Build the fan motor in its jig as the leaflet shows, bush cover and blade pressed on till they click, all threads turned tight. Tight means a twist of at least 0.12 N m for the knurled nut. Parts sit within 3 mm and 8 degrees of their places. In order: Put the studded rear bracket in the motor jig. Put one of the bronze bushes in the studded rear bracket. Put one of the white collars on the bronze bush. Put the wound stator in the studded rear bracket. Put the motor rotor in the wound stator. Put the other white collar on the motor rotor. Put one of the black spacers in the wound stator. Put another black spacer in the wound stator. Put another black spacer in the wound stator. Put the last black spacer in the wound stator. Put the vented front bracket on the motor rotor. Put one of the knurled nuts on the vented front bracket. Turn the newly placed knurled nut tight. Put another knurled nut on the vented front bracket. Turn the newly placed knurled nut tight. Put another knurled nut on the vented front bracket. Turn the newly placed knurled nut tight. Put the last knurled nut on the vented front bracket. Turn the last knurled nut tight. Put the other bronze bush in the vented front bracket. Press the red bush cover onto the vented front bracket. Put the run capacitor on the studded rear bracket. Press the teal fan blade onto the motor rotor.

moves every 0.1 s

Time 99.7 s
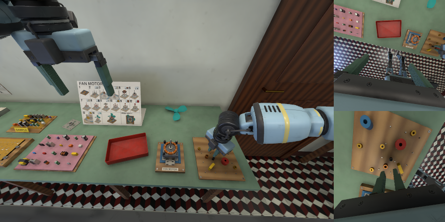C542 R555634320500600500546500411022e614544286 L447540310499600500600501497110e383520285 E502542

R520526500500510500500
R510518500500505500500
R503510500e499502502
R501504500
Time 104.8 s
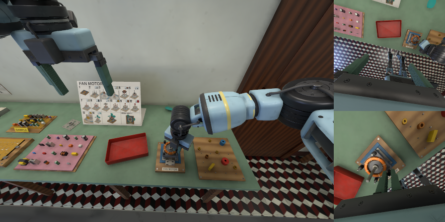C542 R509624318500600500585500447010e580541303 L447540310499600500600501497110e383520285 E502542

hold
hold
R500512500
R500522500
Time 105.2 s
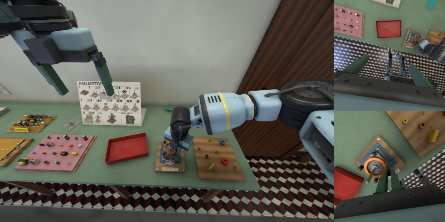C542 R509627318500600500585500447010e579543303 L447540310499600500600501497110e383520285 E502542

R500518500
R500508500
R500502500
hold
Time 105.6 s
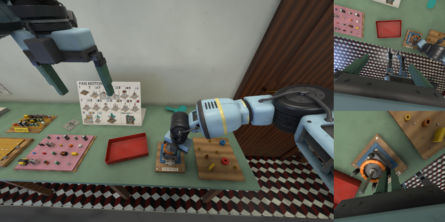C542 R509632318500600500585500447010e578546304 L447540310499600500600501497110e383520285 E502542

hold
hold
R500501500500500500509
hold
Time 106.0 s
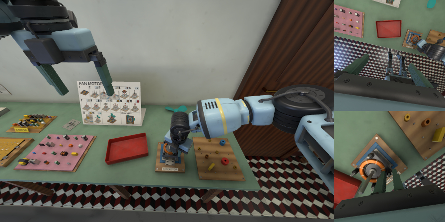C542 R509632318500600500585500447019e579546304 L447540310499600500600501497110e383520286 E502542

hold
hold
R499494500
R499484500
R502471506
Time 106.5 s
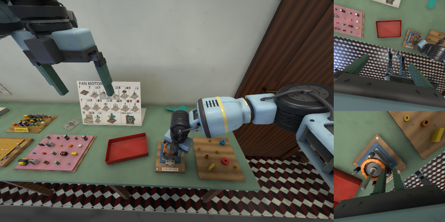C542 R509628318500600500585500447019e579544303 L447540310499600500600501497110e383520285 E502542

R507461515500501500500
R511460527500503500523
R515469537500504500500
R518479544499504500500e502492499
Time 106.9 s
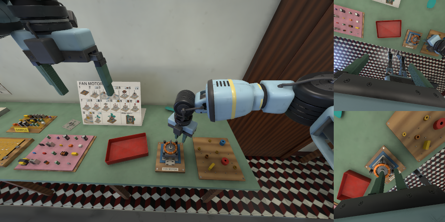C542 R513613329500600500583501444034e583537302 L447540310499600500600501497110e383520286 E502542

R520486548499505499500
R520494549500505499500
R520501549501505500500
R518512542501505500500
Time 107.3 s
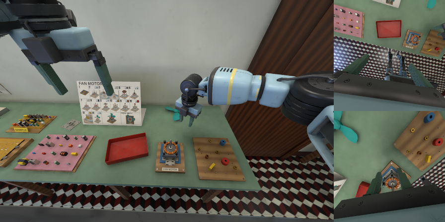C542 R522609350500600500578500438042e580538303 L447539310499600500600501497110e383520285 E502542

R514522532500504500500
R508522520
R503512508
hold
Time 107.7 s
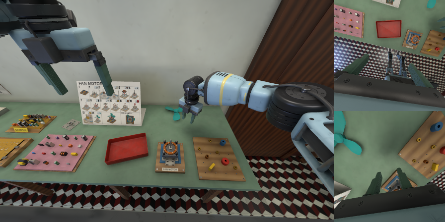C542 R526616360500600499576500435042e576544304 L447539310499600500600501497110e383520285 E502542

hold
hold
hold
hold
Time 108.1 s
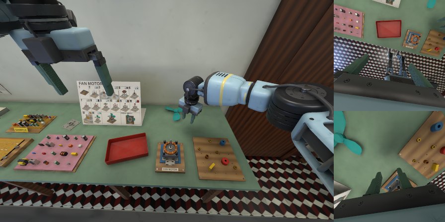C542 R526616360500600500576500435042e576544304 L447539310499600500600501497110e383520285 E502542

B500502501
R500500500 B500505502
B500508502
B500511503
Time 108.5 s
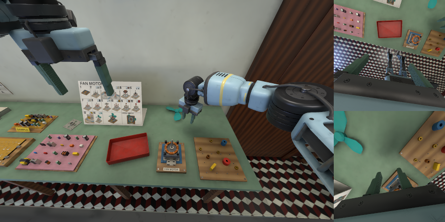C542 R526616360500600500576500435042e576544304 L447539310499600500600501497110e383520285 E502542

B501515505
B501518506
B500520507
B500523507
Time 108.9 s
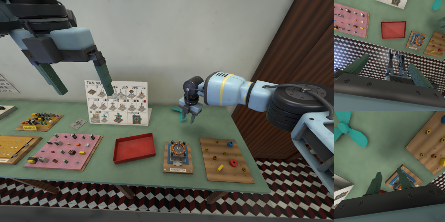C542 R526616360500600500576500435042e576544304 L447539310499600500600501497110e383520285 E502542

B500526508
B501528509
B501530510
B500532511
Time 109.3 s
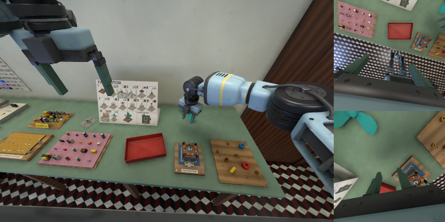C542 R526616360500600500576500435042e576544304 L447539310499600500600501497110e383520285 E502542

B500534511
B500536511
B501537512
B501538512
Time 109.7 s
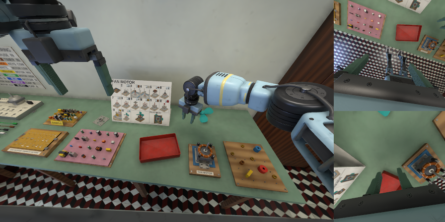C542 R526616360500600500576500435042e576544304 L447539310499600500600501497110e383520285 E502542

B500538512
B500538512
B501538513
B501538513
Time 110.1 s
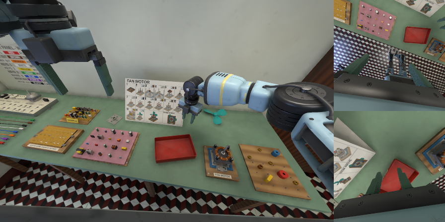C542 R526616360500600500576500435042e576544304 L447539310499600500600501497110e383520286 E502542

B500538512
B500537511
B500535511
B500534512
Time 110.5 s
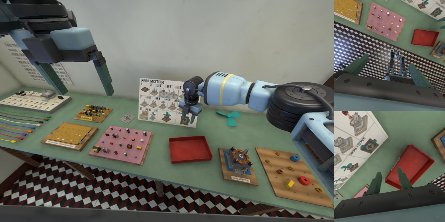C542 R526616360500600500576500435042e577544304 L447539310499600500600501497110e384520285 E502542

B501533511
B501531510
B501529509
B500526509
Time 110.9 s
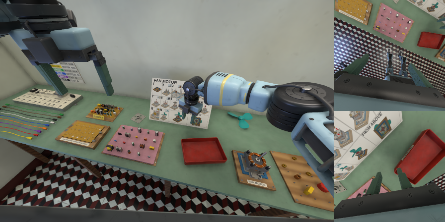C542 R526616360500600500576500435042e577544304 L447540310499600500600501497110e384520285 E502542

B500524508
B500521507
B500518505
B500515505
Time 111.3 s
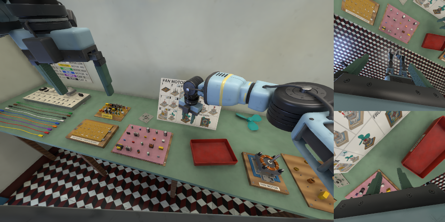C542 R526616360500600500576500435042e577544304 L447539310499600500600501497110e384520285 E502542

B501512504
B501509503
B500506502
hold
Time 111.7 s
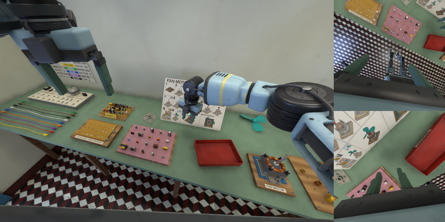C542 R526616360500600500576500435042e577544304 L447540310499600500600501497110e384520285 E502542

B502503501
B507507503
B513514505
B519520508
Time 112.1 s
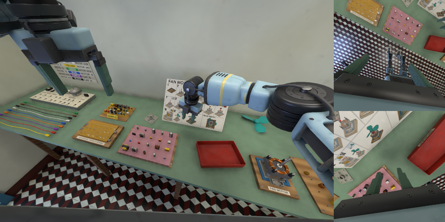C542 R526616360499600500576500435042e575544305 L447539310499600500600501497110e382520286 E502542

B523525510
B526529511
B529532512
B531534513
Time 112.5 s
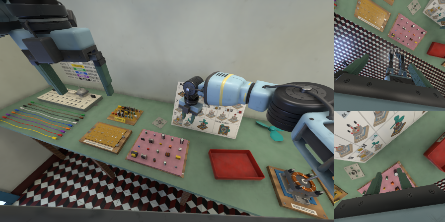C542 R526616360500600500576500435042e576544304 L447539310499600500600501497110e383520286 E502542

B532536514
B531535514
B530534514
B528531512
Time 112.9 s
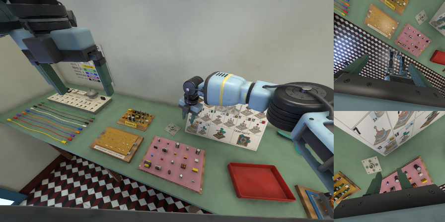C542 R526616360500600500576500435042e577544304 L447540310499600500600501497110e384520285 E502542

B525528511
B522524509
B517519508
B512513505
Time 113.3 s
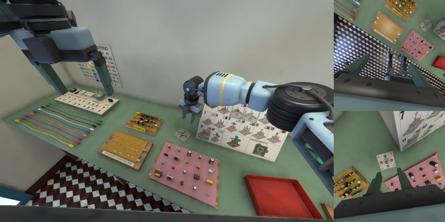C542 R526616360500600500576500435042e577544303 L447540310499600500600501497110e384520285 E502542

B506507503
hold
hold
hold
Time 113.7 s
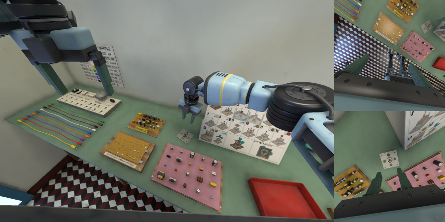C542 R526616360500600500576500435042e576544304 L447539310499600500600501497110e383520285 E502542

hold
hold
hold
hold
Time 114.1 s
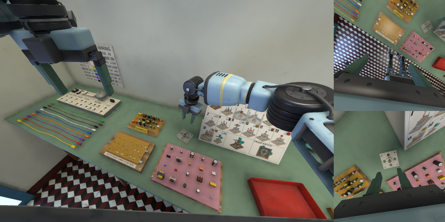C542 R526616360500600500576500435042e576544304 L447539310499600500600501497110e383520285 E502542

hold
R500516500
R501533500
R501546499
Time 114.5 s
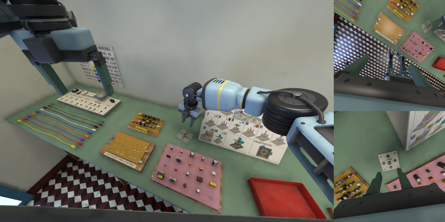C542 R526626360500600500576500435042e576548304 L447540310499600500600501497110e383520285 E502542

R501547500
R501538499
R501524499
R501512500
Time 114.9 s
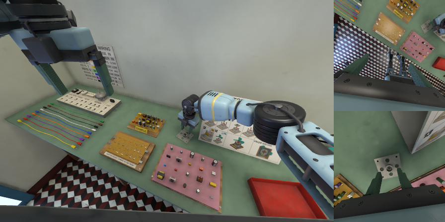C542 R526640360500600500576500435042e573558304 L447539310499600500600501497110e383520285 E502542

R500506500
hold
R500500500
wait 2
R498511499
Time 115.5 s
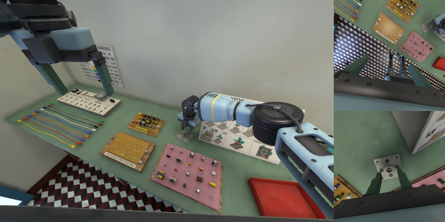C542 R526641360500600500576500435042e572559304 L447539310499600500600501497110e383520285 E502542

R497522498
R498522498500499499500
R499513500
R500508500
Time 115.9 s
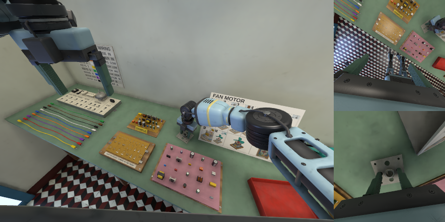C542 R526649359501600500577499436042e569564303 L447539310499600500600501497110e383520285 E502542

R500505499
hold
hold
R500500500500500500480
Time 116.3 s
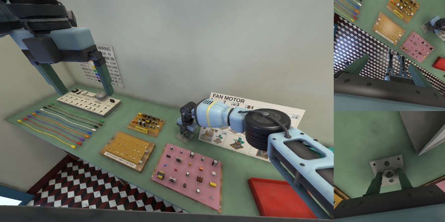C542 R526650359501600500577500436042e569565303 L447539310499600500600501497110e383520285 E502542

hold
hold
hold
hold
R500500500500500500493
R500500500500500500504
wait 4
R500496500
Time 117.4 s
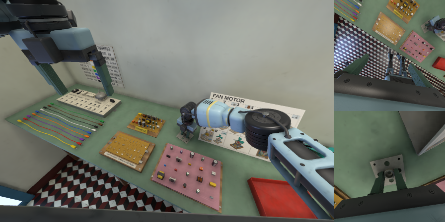C542 R526650359500600500577500436027e569565303 L447539310499600500600501497110e383520285 E502542

R499489500
R496474496500498501500
R493461491500495501500
R489455485500491500500
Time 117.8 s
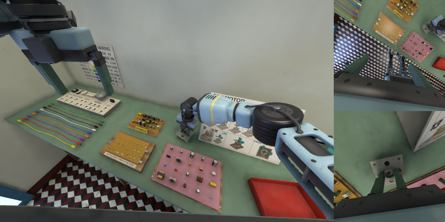C542 R524640357500600500579501439027e574558304 L447539310499600500600501497110e383520285 E502542

R484456479500488500500e510467501
R481457475499486500500
R480458473499485500500
R479461472499483500500
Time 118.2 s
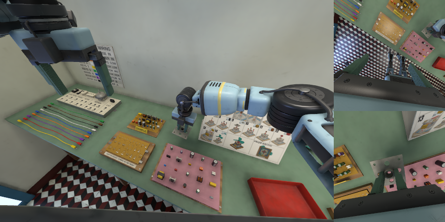C542 R516621346500600500590500456027e577544304 L447539310499600500600501497110e383520285 E502542

R477463470500482500500
R476466468500482500500
R475470467499481500500
R477483470499483500500
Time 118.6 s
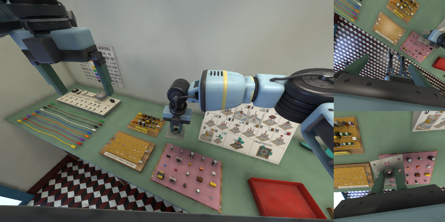C542 R506606332500600500599500483027e576535303 L447539310499600500600501497110e383520285 E502542

R481497475500486500500
R490502487500492500500
R497501496
hold
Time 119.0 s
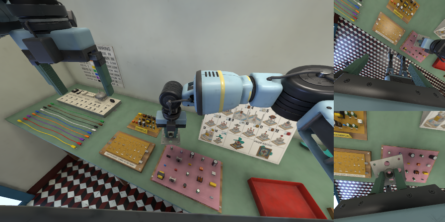C542 R501605325500600500600500496027e574535303 L447539310499600500600501497110e383520285 E502542

hold
hold
B497497499
B492491497
R501499499 B487485494
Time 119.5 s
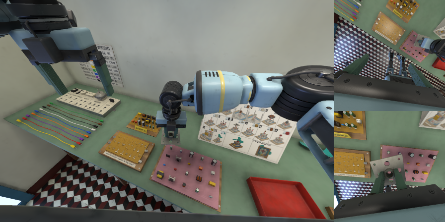C542 R501605325500600500600500496027e575535303 L447540310499600500600501497110e384520285 E502542

B482480492
B477475490
B474471489
B471469488
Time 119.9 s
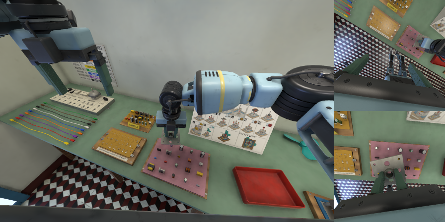C542 R501605326500600500600500496027e574535303 L447540310499600500600501497110e384520285 E502542

B469467487
B468465486
B469466487
B470467487
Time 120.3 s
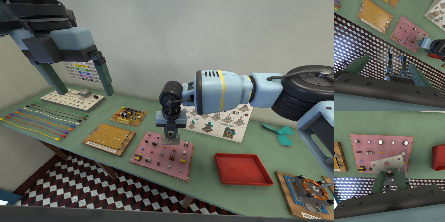C542 R501605326500600500600500496027e573535304 L447539310499600500600501497110e383520285 E502542

B472469488
B474472489
B478477491
B483481493
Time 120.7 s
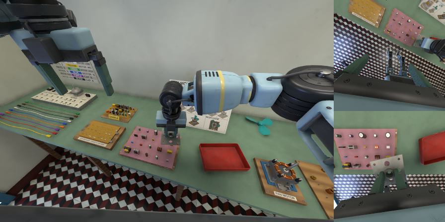C542 R501605326500600500600500496027e573535304 L447539310499600500600501497110e383520286 E502542

B488486495
B493492497
hold
B500498499
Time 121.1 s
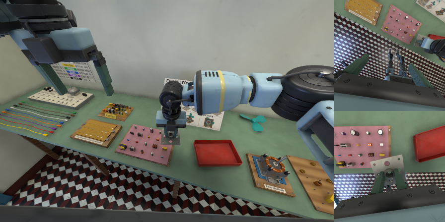C542 R501605326500600500600500496027e573535304 L447539310499600500600501497110e383520286 E502542

B501495498
B500491497
B500487496
B499484495
